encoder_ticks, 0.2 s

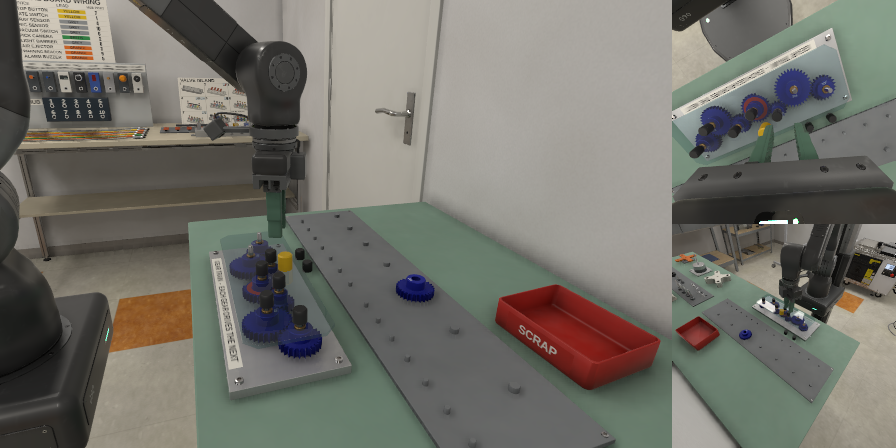R joints -15 22 106 0 52 36, 434 35 94, 1 0 -100, 35 93 0, 29. Torso joints 391. Base. Camera 310 -550 323, 33 87 -35, 94 -34 3
1875,2298,3249,2049,2641,2457,29,391,0,0,2048

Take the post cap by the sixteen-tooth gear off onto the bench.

1880,2315,3291,2049,2582,2492,29,391,0,0,2048
